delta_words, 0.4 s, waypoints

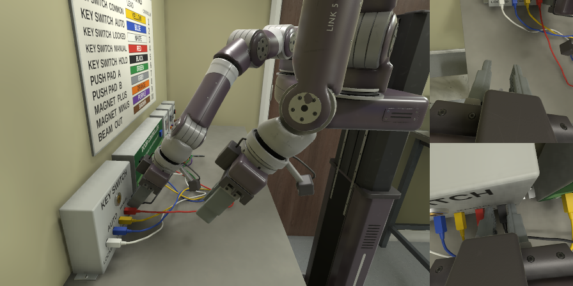R -181 358 518, -58 81 1, 0 -1 100, 21. L 2 250 351, -55 82 16, 26 -1 97, 31. Base. Camera 419, 1 36 93, 100 -4 0

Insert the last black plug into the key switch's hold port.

R right 2 up 1 tipaway 0 L right 2 up 1 tipaway 0 B500500500
